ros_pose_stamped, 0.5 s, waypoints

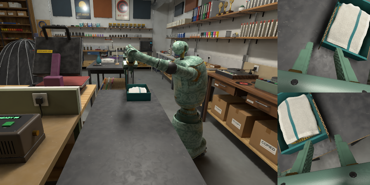R 652 -235 1082, 15 62 -77, 97 -23 0, 40. L 666 226 1085, 11 -64 -76, -99 -17 0, 40. Base. Camera 729 1507 1349, -11 -94 -32, -99 11 2
right_pose: {position: {x: 0.6516, y: -0.2354, z: 1.0824}, orientation: {x: -0.739, y: -0.584, z: -0.264, w: 0.209}}
right_gripper: {position: 0.0399}
left_pose: {position: {x: 0.6660, y: 0.2260, z: 1.0850}, orientation: {x: 0.718, y: -0.605, z: 0.262, w: 0.223}}
left_gripper: {position: 0.0396}
base: {forward: 0.0000, left: 0.0000, turn_left: 0.000}

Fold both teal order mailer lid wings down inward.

right_pose: {position: {x: 0.6570, y: -0.2055, z: 1.0467}, orientation: {x: -0.739, y: -0.584, z: -0.263, w: 0.209}}
right_gripper: {position: 0.0369}
left_pose: {position: {x: 0.6698, y: 0.1957, z: 1.0494}, orientation: {x: 0.718, y: -0.605, z: 0.262, w: 0.223}}
left_gripper: {position: 0.0366}
